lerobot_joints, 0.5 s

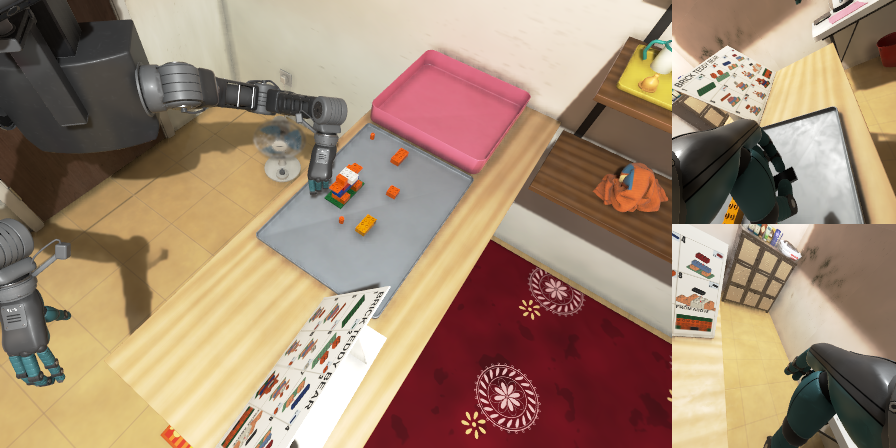R joints 96 15 -82 80 -119 84 -116, 636 10 1011, 0 0 -100, 100 0 0, 96, tips 15 -12 123, 21 106 124, 4 106 125, -13 107 122. L joints -42 34 73 121 87 -92 -38, 242 566 874, 0 0 -100, -94 34 0, 4, tips 18 -32 107, 18 -59 108, 7 -44 64, -10 -42 57. Torso joints 228. Base. Camera 950 423 1781, -53 16 -83, 21 98 5
{"right_j1.pos": 96.2, "right_j2.pos": 15.5, "right_j3.pos": -82.3, "right_j4.pos": 79.8, "right_j5.pos": -119.0, "right_j6.pos": 83.8, "right_j7.pos": -116.1, "right_grip.pos": 100, "right_thumb_x.pos": 14.9, "right_thumb_y.pos": -12.0, "right_thumb_z.pos": 123.1, "right_index_x.pos": 21.1, "right_index_y.pos": 105.6, "right_index_z.pos": 124.2, "right_middle_x.pos": 3.9, "right_middle_y.pos": 106.3, "right_middle_z.pos": 125.3, "right_ring_x.pos": -12.5, "right_ring_y.pos": 106.7, "right_ring_z.pos": 121.6, "left_j1.pos": -41.8, "left_j2.pos": 34.4, "left_j3.pos": 72.7, "left_j4.pos": 121.4, "left_j5.pos": 86.8, "left_j6.pos": -91.9, "left_j7.pos": -38.2, "left_grip.pos": 4, "left_thumb_x.pos": 17.7, "left_thumb_y.pos": -32.5, "left_thumb_z.pos": 106.8, "left_index_x.pos": 18.2, "left_index_y.pos": -58.9, "left_index_z.pos": 107.6, "left_middle_x.pos": 6.6, "left_middle_y.pos": -44.4, "left_middle_z.pos": 64.4, "left_ring_x.pos": -9.9, "left_ring_y.pos": -42.4, "left_ring_z.pos": 57.3, "t1.pos": 228.3, "forward.pos": 0.0, "left.pos": 0.0, "turn_left.pos": 0.0}

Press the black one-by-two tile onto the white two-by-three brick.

{"right_j1.pos": 96.3, "right_j2.pos": 15.5, "right_j3.pos": -82.3, "right_j4.pos": 79.7, "right_j5.pos": -119.0, "right_j6.pos": 83.9, "right_j7.pos": -116.1, "right_grip.pos": 100, "right_thumb_x.pos": 14.9, "right_thumb_y.pos": -12.0, "right_thumb_z.pos": 123.1, "right_index_x.pos": 21.1, "right_index_y.pos": 105.6, "right_index_z.pos": 124.3, "right_middle_x.pos": 3.9, "right_middle_y.pos": 106.3, "right_middle_z.pos": 125.3, "right_ring_x.pos": -12.6, "right_ring_y.pos": 106.7, "right_ring_z.pos": 121.6, "left_j1.pos": -42.6, "left_j2.pos": 32.5, "left_j3.pos": 77.4, "left_j4.pos": 123.5, "left_j5.pos": 66.5, "left_j6.pos": -85.9, "left_j7.pos": -5.7, "left_grip.pos": 0, "left_thumb_x.pos": 17.7, "left_thumb_y.pos": -36.1, "left_thumb_z.pos": 104.9, "left_index_x.pos": 19.1, "left_index_y.pos": -53.8, "left_index_z.pos": 105.0, "left_middle_x.pos": 6.6, "left_middle_y.pos": -44.7, "left_middle_z.pos": 64.5, "left_ring_x.pos": -9.9, "left_ring_y.pos": -41.9, "left_ring_z.pos": 57.4, "t1.pos": 228.3, "forward.pos": 0.0, "left.pos": 0.0, "turn_left.pos": 0.0}
